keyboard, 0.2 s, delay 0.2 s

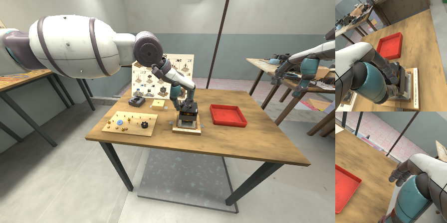R 489 200 427, 0 100 -1, 13 1 99, 90, tips 22 3 153, 34 113 155, 9 113 154. L 56 279 394, -1 100 1, -94 0 -33, 0, tips 22 -49 152, 33 -70 154, 8 -70 154. Base. Head 4 38. Camera 419, 0 61 79, 100 0 0

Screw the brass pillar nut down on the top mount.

L> w1 e18 x1
